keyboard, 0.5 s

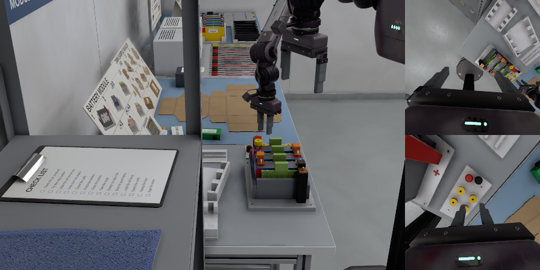R 214 740 1622, 0 100 0, -62 0 78, 32. L 234 391 1136, 0 100 0, -51 0 86, 110. Base. Camera 829, -1 42 91, 100 2 0

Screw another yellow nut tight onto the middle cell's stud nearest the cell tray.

R> f3 w2 q1
